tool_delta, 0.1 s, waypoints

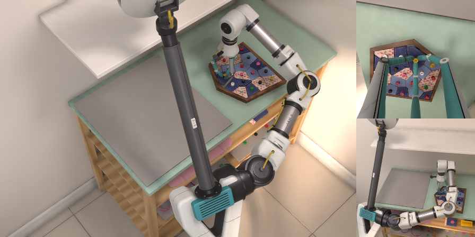R 202 1397 1225, 0 100 0, -31 0 95, 10, tips 0 -11 199, 10 6 199, -10 6 199. Base. Camera 1445, 0 81 58, 100 0 0

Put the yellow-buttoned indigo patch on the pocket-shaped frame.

R500500509500500501490t500504499i492496497m508496497 B500500500
